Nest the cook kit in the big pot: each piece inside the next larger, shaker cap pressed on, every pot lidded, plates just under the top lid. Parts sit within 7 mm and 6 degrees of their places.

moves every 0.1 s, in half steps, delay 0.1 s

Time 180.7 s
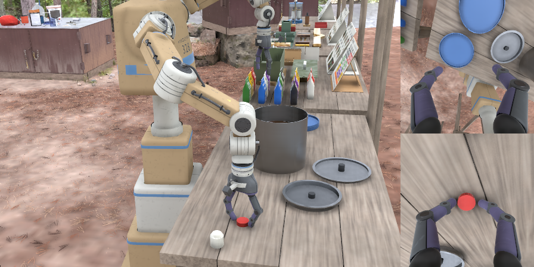C520 R526673537500600500423500564041t500471646i500529646e482572544 L567614742500600500526500403098t500558646i500443647e535524782

Ri500495500
Rt500506498i500493498
Rt500515495i500480493
Rt500520493i500472489
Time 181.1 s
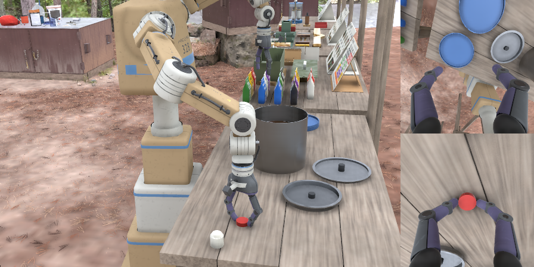C520 R526673537500600500423500564033t500475646i500525646e482572544 L567614742500600500526500403098t500558646i500443647e535524782

Rt500518494i500474490
R497494503i500475491
R497490503t500514495i500480493
R498486501t500507498i500489497
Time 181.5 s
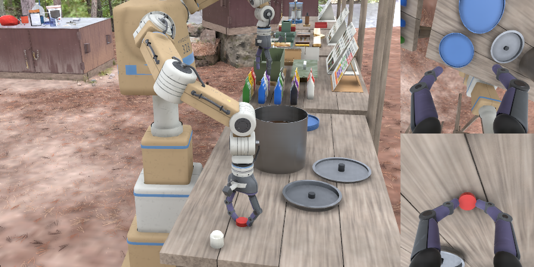C520 R526673537500600500423500564029t500477645i500523645e482572544 L567614742500600500526500403098t500558646i500443647e535524782

R500482500t500505499i500492499
R499486502i500492498
hold
Ri500492498
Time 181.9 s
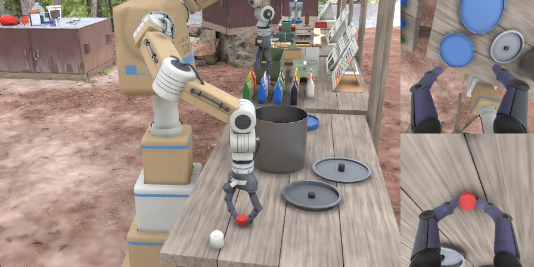C520 R526671537500600500423500564031t500476646i500524646e481571543 L567614742500600500526500403098t500558646i500443647e535524782

Rt500505499
R498492501i500493499
R492472494
R483450484
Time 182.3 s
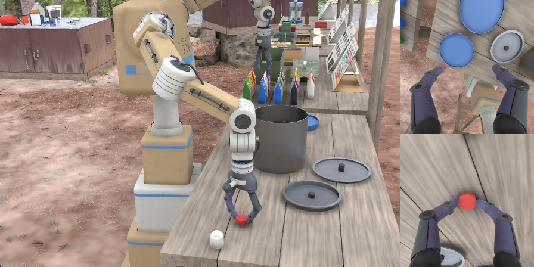C520 R526670537500600500423500564031t500476646i500524646e480570542 L567614742500600500526500403098t500558646i500443647e535524782

R474432474t500504499i500494498
R470426465
R460438451
R453456440
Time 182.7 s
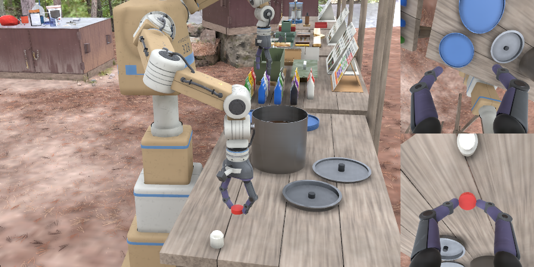C520 R521658531500600500423500564031t500476646i500524646e475563540 L567614742500600500526500403098t500558646i500443647e535524782

R447464434t500503499i500495499
R447468435
R457474447t500504499i500494499
R466478459t500505499
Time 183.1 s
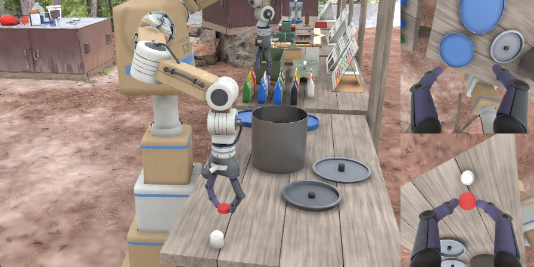C520 R510650516500600500423500564032t500476646i500524646e467557538 L567614742500600500526500403098t500558646i500443647e535524782

R482486480i500493498
R493494496
Rt500504499
Ri500494499
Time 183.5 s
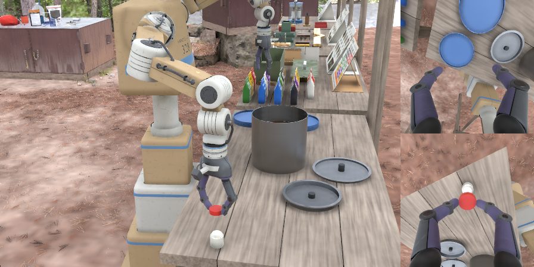C520 R507648512500600500423500564031t500476646i500524646e466556538 L567614742500600500526500403098t500558646i500443647e535524782

R499500502
R499518504i500495499
R500538506
R498552507t500503499
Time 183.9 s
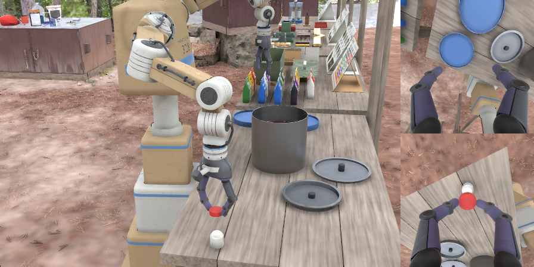C520 R507650512500600500423500564032t500476646i500524647e466557538 L567614742500600500526500403098t500558646i500443647e535524782

R497552505
R499540504
R499528502
R497518503
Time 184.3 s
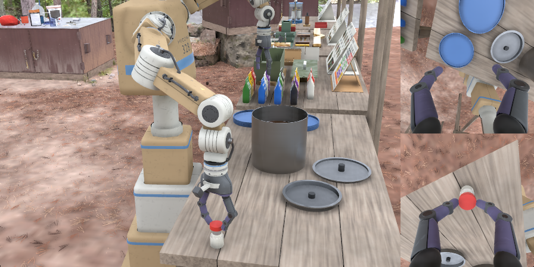C520 R507661512500600500423499564032t500476646i500524647e470562539 L567614742500600500526500403098t500558646i500443647e535524782

R499512502
R499510502
R499510502
hold
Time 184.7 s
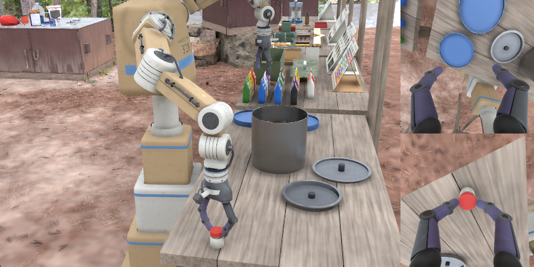C520 R507665512500600500423500564032t500476646i500524647e471564540 L567614742500600500526500403098t500558646i500443647e535524782

hold
Rt500504499i500494498
R499498502
Rt500503499i500496499
Rt500501500i500499500
Rt500499500i500501500
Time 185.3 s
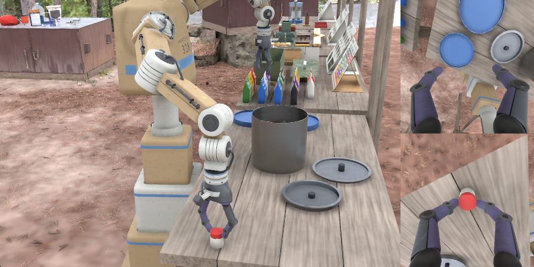C520 R507666512500600500423500564032t500476646i500525646e471565540 L567614742500600500526500403098t500558646i500443647e535524782

Rt500496500i500503500
Rt500496500i500504500
R497496503
Rt500498500
hold
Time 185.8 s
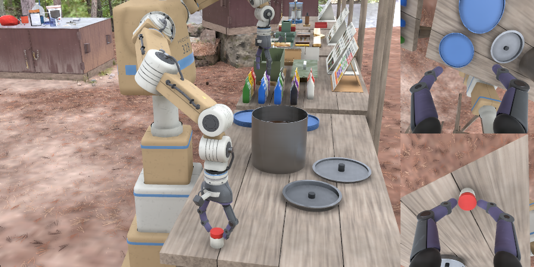C520 R507666512500600500423500564040t500472646i500528646e471564540 L567614742500600500526500403098t500558646i500443647e535524782

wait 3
R499492502
R499484502
R496476501
R496474501
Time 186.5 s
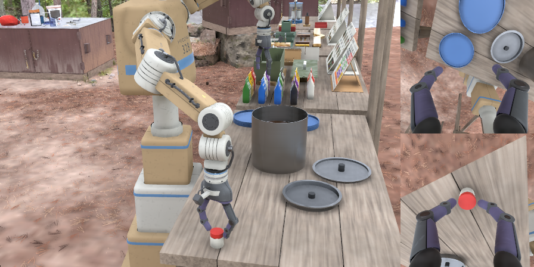C520 R507665512500600500423500564041t500471646i500529646e471564539 L567614742500600500526500403098t500558646i500443647e535524782

R496482501
hold
hold
Rt500505500i500495500
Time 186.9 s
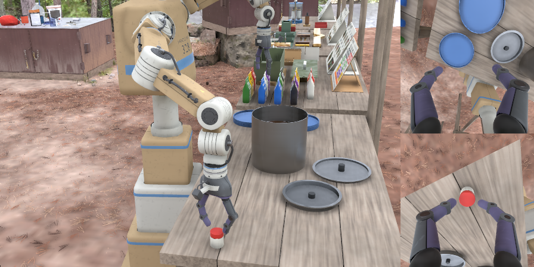C520 R507662512500600500423500564041t500471646i500529646e470562539 L567614742500600500526500403098t500558646i500443647e535524782

hold
Rt500505500
Rt500505500i500496500
Rt500505500i500496500
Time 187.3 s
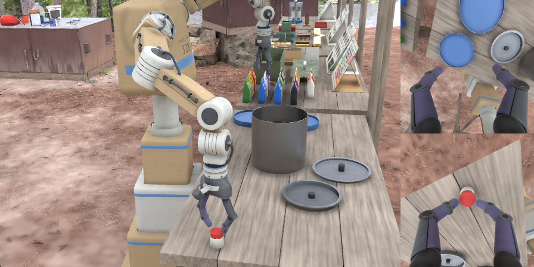C520 R507662512500600500423500564031t500476646i500524646e470562539 L567614742500600500526500403098t500558646i500443647e535524782

Rt500505500i500496500
Rt500505500i500496500
Rt500505500i500496500
Rt500505500i500496500
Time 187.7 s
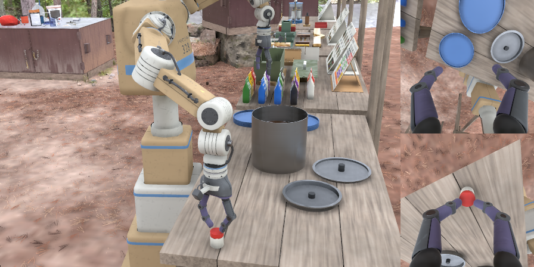C520 R507662512500600500423500564021t500482646i500520646e470562539 L567614742500600500526500403098t500558646i500443647e535524782

Rt500505500i500496500
Rt500505500i500496500
Rt500505500i500496500
Rt500505500i500496500
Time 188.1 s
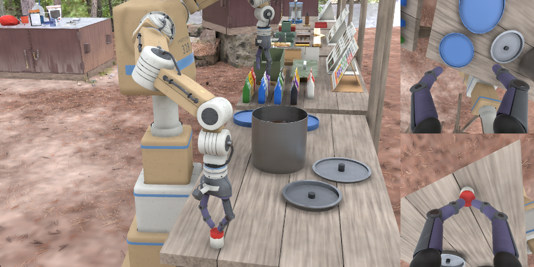C520 R507662512500600500423500564008t500489646i500515646e470562539 L567614742500600500526500403098t500558646i500443647e535524782

Rt500505500i500496500
Rt500505500i500496500
Rt500503500i500496500
Ri500495500
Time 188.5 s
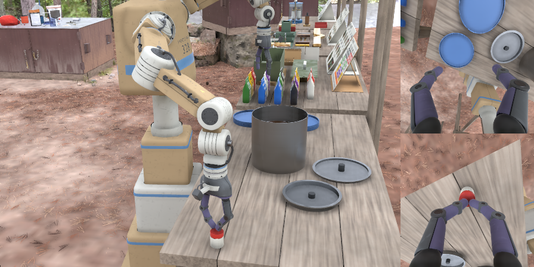C520 R507662512500600500423500564000t500495646i500511646e470562539 L567614742500600500526500403098t500558646i500443647e535524782

R499502502i500495500
R499508502i500495500
R497510503t500504498i500495497
R497512503t500508496i500489495
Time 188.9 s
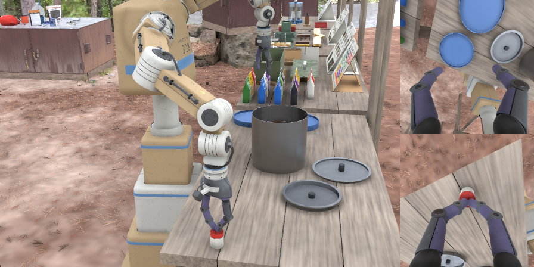C520 R507662512500600500423500564000t500494646i500508647e470563539 L567614742500600500526500403098t500558646i500443647e535524782

R499518502t500517491i500476487
R497520503t500524485i500466477
Ri500466477
Rt500523486i500466478
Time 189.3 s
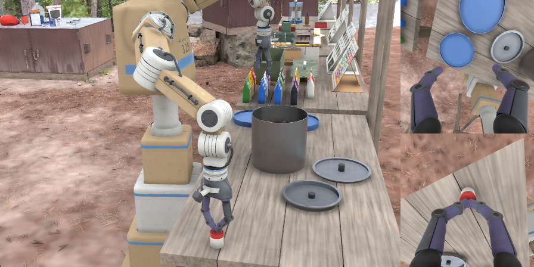C520 R507663512500600499423501564000t500497644i500507645e471563539 L567614743500600500526500403098t500558646i500443647e535524782

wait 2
R495506505t500520488i500469481
R495498505t500508495i500483491
R495492503t500484501i500511500
R495488503t500474502i500523502
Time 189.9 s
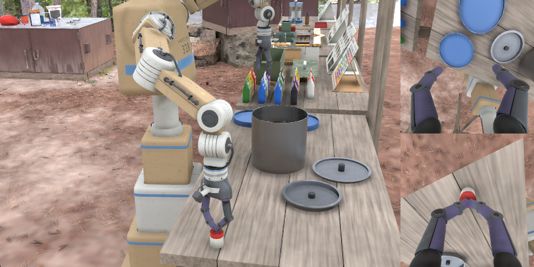C520 R507663512500600500423500564000t500496644i500507645e470563539 L567614742499600500526500403098t500558646i500443647e535524782

Ri500523502
Rt500485501
R499504502
R499512502
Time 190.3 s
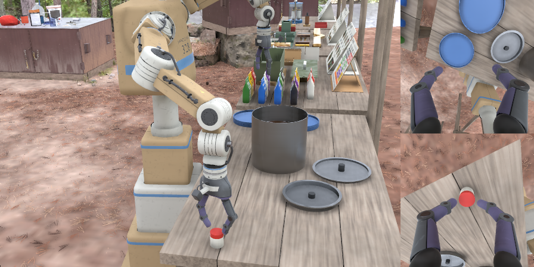C520 R507663512500600500423500564042t500470646i500529647e470563539 L567614742500600500526500403098t500558646i500443647e535524782

R499516502
R499514502
R499510502
R497506503t500506500i500495500
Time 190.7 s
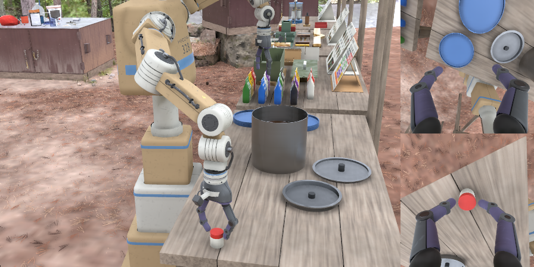C520 R507666512500600500423499564044t500469646i500530647e471564540 L567614742500600500526500403098t500558646i500443647e535524782

R497502503
Rt500506500i500495500
Rt500503499i500496499
R499496502t500510497i500486496
Rt500513496i500481494
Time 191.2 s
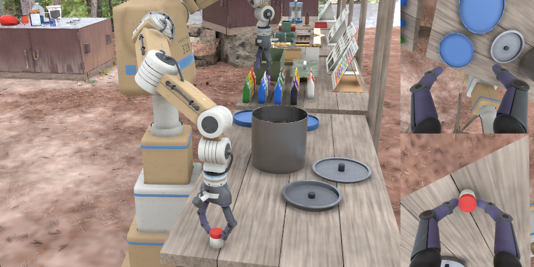C520 R507667512500600500423500564030t500477646i500524646e472565540 L567614742500600500526500403098t500558646i500443647e535524782

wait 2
Rt500510497i500485496
R499494502t500509497i500487496
R499490502t500508498i500488497
R497484503i500489497
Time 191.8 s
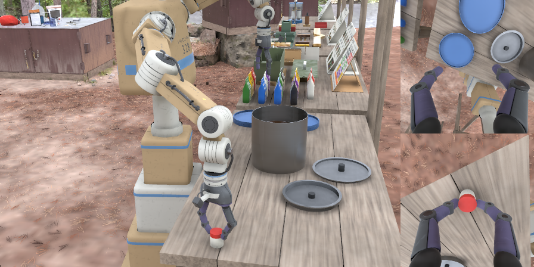C520 R507667512500600500423500564029t500477646i500523646e471565540 L567614742500600500526500403098t500558646i500443647e535524782

R497482503t500507498
Ri500490497
R499492502t500506498i500491497
Ri500491498
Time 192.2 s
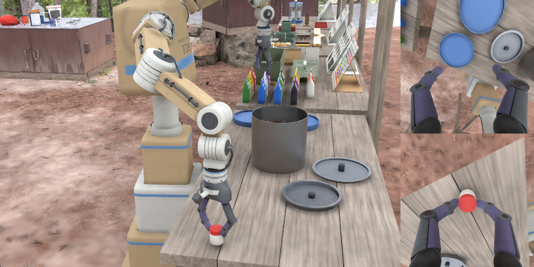C520 R507664512500600500423500564030t500477646i500523646e471564539 L567614742500600500526500403098t500558646i500443647e535524782

R499496502i500492498
Ri500491497
R499492502
R499484504
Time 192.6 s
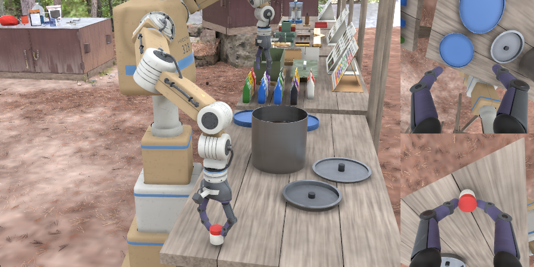C520 R507664512500600500423500564030t500477646i500524646e471563539 L567614742500600500526500403098t500558646i500443647e535524782

R501464510
R506446521t500508498i500488497
R516436543i500487497
R528434567t500509497
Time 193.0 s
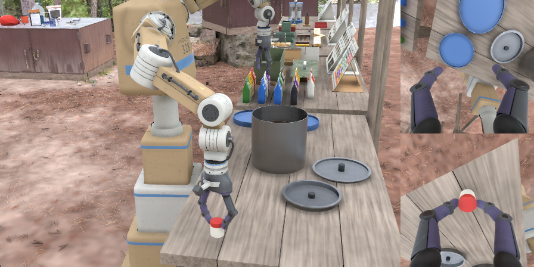C520 R508658514500600500423500564030t500477646i500524646e468560539 L567614742500600500526500403098t500558646i500443647e535524782

R537440583t500508498
R544448594t500507498i500489497
R544454596t500506498i500491497
R544456594t500505499i500492498
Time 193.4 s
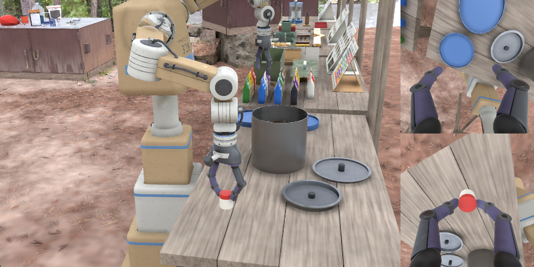C520 R517645533500600499423500564030t500477646i500523647e468557538 L567614742499600500526500403098t500558646i500443647e535524782

R540460587i500493498e545500505
R536464579t500504499e549486505
R533464578i500494499e553472506
R537460583i500495499e563460512 Le501502496
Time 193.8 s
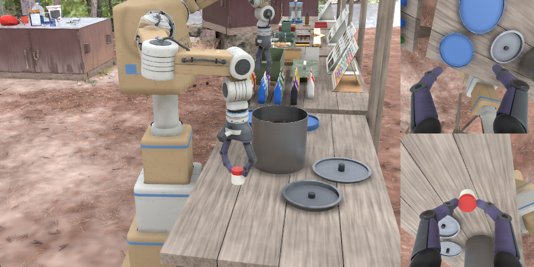C520 R524638548500600499423500564030t500476646i500523647e475556539 L567614742500600500526500403098t500558646i500443647e535524782

R543454592t500504499e574456521
R544452594t500503499e578454527
R543452596i500495498e580450536
R543452598e580442545
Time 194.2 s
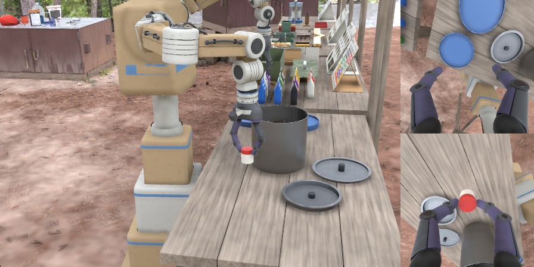C520 R533630566500600499423501564031t500476646i500524647e489547543 L567614742500600500526500403098t500558646i500443647e535524782

R542456594e574436552
R543454596t500505498i500493498e571428564
R543454596t500508498i500490497e567434573
R544458596t500509498i500488497e563454574
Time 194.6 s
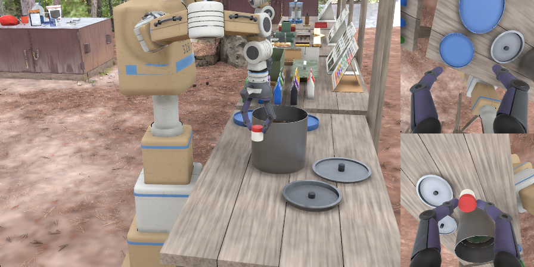C520 R543620587500600499423501564031t500476646i500524646e505533554 L567614742500600500526500403098t500558646i500443647e535524782

R544466596t500509497i500486496e561466581
R545474600i500487496e557468588
R545482600t500507498i500489497e554478591
R545490600e552494594
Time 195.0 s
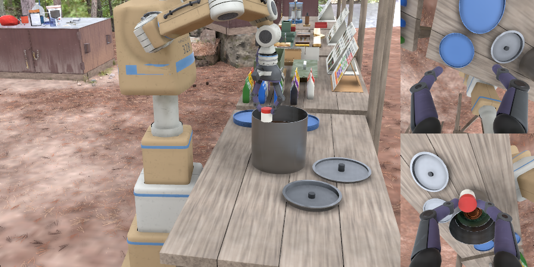C520 R553613607500600499423500564029t500477646i500524646e518524572 L567614742500600500526500403098t500558646i500443647e535524782

R545496598e546504595
R544496594502500499500
R537496585t500507498i500490497
R528496565t500506498
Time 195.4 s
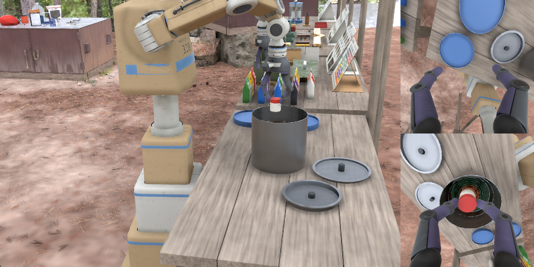C520 R565612631499600499423500564030t500477646i500524646e529524597 L567614742500600500526500403098t500558646i500443647e535524782

R518496543
R507498517
hold
hold
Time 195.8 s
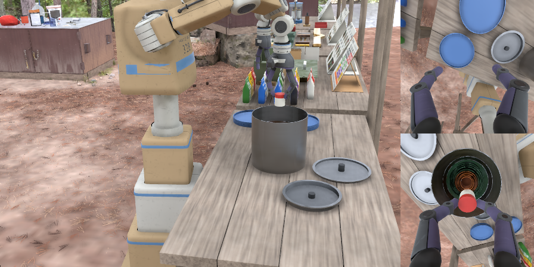C520 R568612639500600500423500564030t500477646i500523646e530525603 L567614743500600500526500403098t500558646i500443647e535524782

Rt500508498i500489497
hold
hold
R497496495t500507498
hold
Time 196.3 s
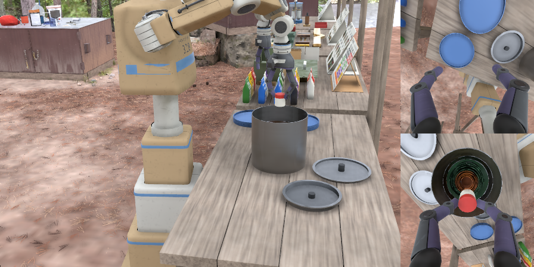C520 R568612639500600500423500564030t500477646i500523646e530525603 L567614743500600500526500403098t500558646i500443647e535524782

R495498495t500506498i500490497
hold
hold
R497522497t500507498
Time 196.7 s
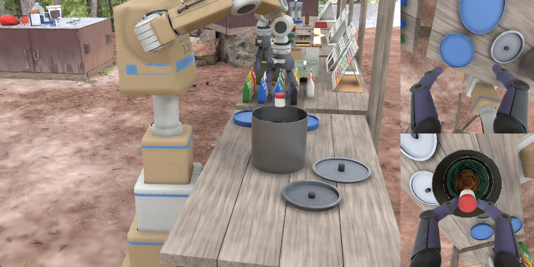C520 R568612638500600500423500564030t500477646i500523646e530525602 L567614743500600500526500403098t500558646i500443647e535524782

R497550497
R497578497i500489497
R497590497
R495594497
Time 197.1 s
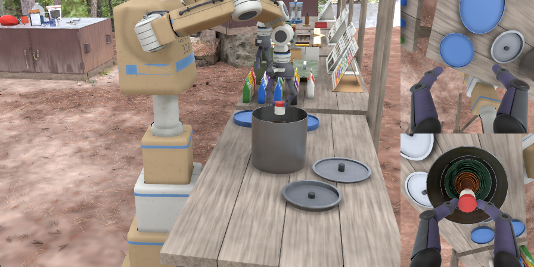C520 R568625638500600500423500564030t500477646i500523646e533535602 L567614743500600500526500403098t500558646i500443647e535524782

R496582499
R496564499
R498546499
R497536497
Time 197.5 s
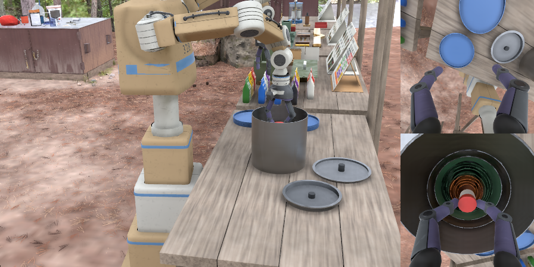C520 R568640638500600500423500564030t500477646i500523646e535543603 L567614742500600500526500403098t500558646i500443647e535524782

R498534499
R498532499e503520512
R498528499
R498514499
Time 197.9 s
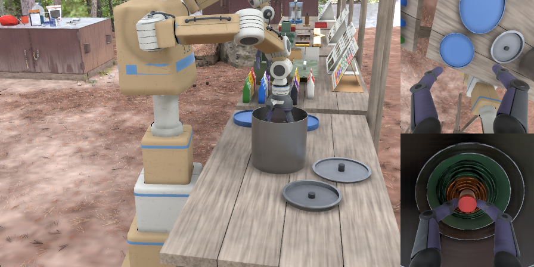C520 R568649638500600500423500564030t500477646i500523646e535549605 L567614743500600500526500403098t500558646i500443647e535524782

hold
hold
Rt500506498i500491497
Rt500503499i500496499
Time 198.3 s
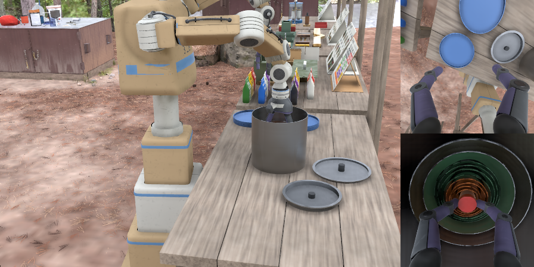C520 R568651638500600500423500564031t500476646i500524646e535550605 L567614743500600500526500403098t500558646i500443647e535524782

Rt500499500i500501500
Rt500497500i500503500
Rt500496500i500504500
hold
R498496499t500498500
R498492499
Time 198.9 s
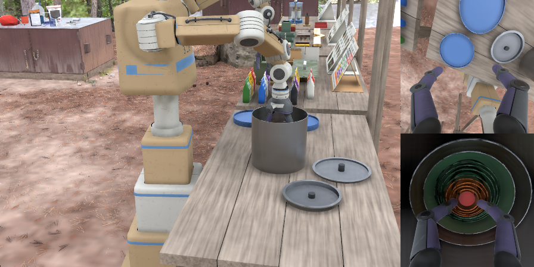C520 R568651638500600500423500564038t500472646i500528646e535550605 L567614743500600500526500403098t500558646i500443647e535524782

R496474499t500499500
R495452497
R497426497
R496412499
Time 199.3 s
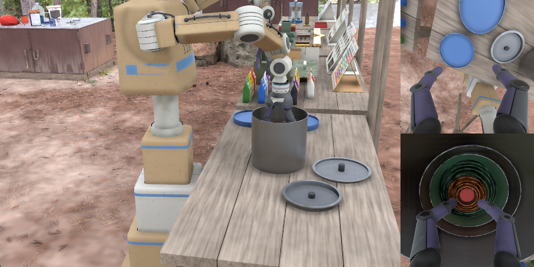C520 R568641638500600500423500564040t500471646i500528646e535543603 L567614743499600500526500403098t500558646i500443647e535524782

R496408499
R498412499
R498430499
R498450499
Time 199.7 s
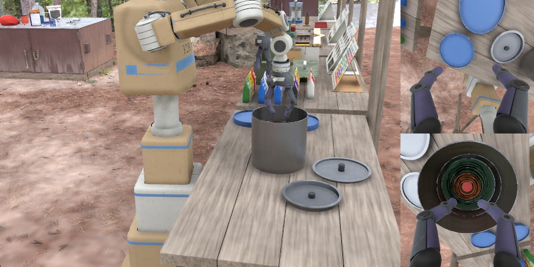C520 R568625638501600500423500564040t500471646i500528646e533534602 L567614743499600500526500403098t500558646i500443647e535524782

R498472499
hold
hold
hold
hold
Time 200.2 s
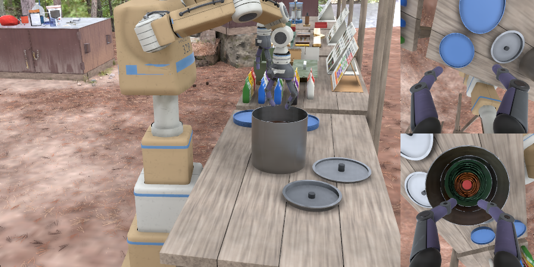C520 R568621638500600500423500564040t500471646i500528646e532530602 L567614743499600500526500403098t500558646i500443647e535524782

R489494511t500505500i500496500
R482492524
R480490526i500496500
R483490523t500505498i500492498
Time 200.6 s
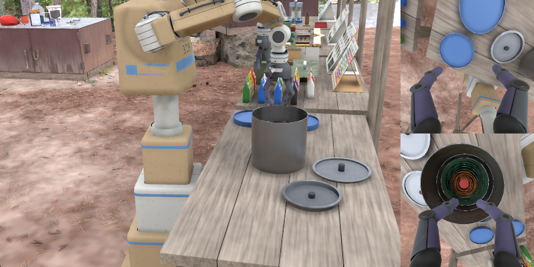C520 R566620641500600500423500564033t500475646i500525646e532530603 L567614742500600500526500403098t500558646i500443647e535524782

R489494513t500501500i500498500
R495496503t500506499i500492498
Rt500499501i500502501
Rt500498501
